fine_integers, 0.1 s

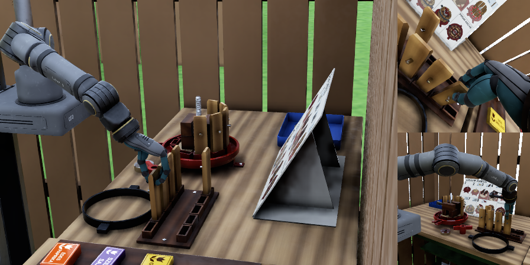R 544 -353 121, 0 0 -100, 100 2 0, 10, tips 13 26 104, 20 49 106, 5 49 106. Base. Camera 984 -1471 670, -27 90 -35, 96 27 -4
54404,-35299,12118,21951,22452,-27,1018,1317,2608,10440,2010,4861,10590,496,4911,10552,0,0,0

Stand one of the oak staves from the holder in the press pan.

54406,-35300,12107,21951,22453,-28,0,1267,2704,10392,1989,4529,10553,495,4539,10537,-1,12,0
